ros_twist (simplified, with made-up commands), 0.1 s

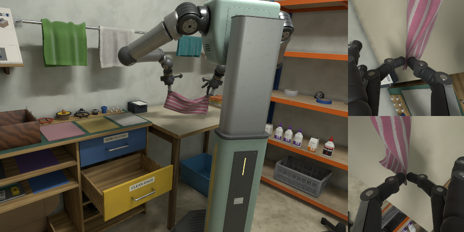R 562 -97 960, 47 14 -87, 88 -3 47, 0, tips 0 -10 144, 23 86 142, 0 8 146, -23 90 139. L 572 188 984, 51 -23 -83, -84 6 -54, 1, tips 0 11 144, 23 -78 145, 0 -8 145, -23 -78 145. Base. Camera -994 540 1286, 93 -23 -29, -23 -97 6

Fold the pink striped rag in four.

right_twist: {linear: {x: -0.007, y: -0.077, z: 0.056}, angular: {x: -0.17, y: -0.24, z: -0.04}}
right_gripper: {position: 0.000}
right_thumb: {thumb_x: 0.000, thumb_y: 0.000, thumb_z: 0.000}
right_index: {index_x: 0.000, index_y: 0.000, index_z: 0.000}
right_middle: {middle_x: 0.000, middle_y: 0.000, middle_z: 0.000}
right_ring: {ring_x: 0.000, ring_y: 0.000, ring_z: 0.000}
left_twist: {linear: {x: -0.012, y: -0.036, z: 0.002}, angular: {x: 0.16, y: -0.05, z: 0.21}}
left_gripper: {position: 0.000}
left_thumb: {thumb_x: 0.000, thumb_y: 0.000, thumb_z: 0.000}
left_index: {index_x: 0.000, index_y: 0.000, index_z: 0.000}
left_middle: {middle_x: 0.000, middle_y: 0.000, middle_z: 0.000}
left_ring: {ring_x: 0.000, ring_y: 0.000, ring_z: 0.000}
cmd_vel: {linear: {x: 0.000, y: 0.000}, angular: {z: 0.00}}
